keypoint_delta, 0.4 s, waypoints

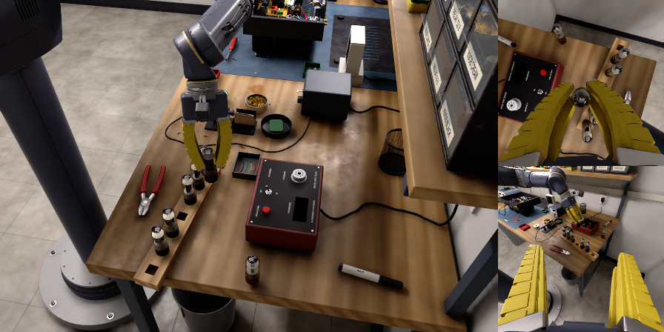R -483 453 418, 85 36 39, 37 11 -92, 110. L -83 629 614, 6 88 -47, -98 -3 -18, 21. Camera 1609, 0 72 70, 100 0 0

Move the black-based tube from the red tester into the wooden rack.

R500500500 L450515482486498508445498489
